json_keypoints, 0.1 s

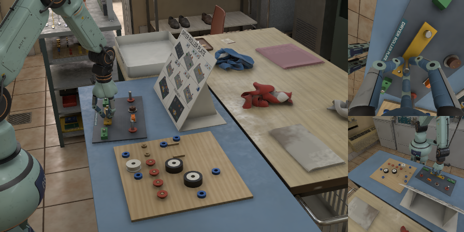R 354 341 894, -3 6 -100, 99 -10 -4, 12, tips 0 -13 147, 12 8 146, -11 8 146. Base. Camera 260 -1212 1685, 20 86 -47, 97 -25 -4
{"arm": {"points": [358.0, 334.1, 1013.3, 338.6, 342.8, 894.1, 370.3, 339.5, 893.0], "thumb": [0.0, -13.4, 146.9], "index": [12.5, 8.3, 146.5], "middle": [-11.1, 7.5, 145.7]}, "base": [0.0, 0.0, 0.000]}

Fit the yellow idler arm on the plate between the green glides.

{"arm": {"points": [357.9, 334.2, 1012.6, 330.4, 343.6, 893.7, 378.3, 338.6, 892.0], "thumb": [0.0, -21.5, 147.0], "index": [19.7, 11.4, 146.5], "middle": [-19.8, 11.6, 146.7]}, "base": [-0.1, 0.0, 0.000]}
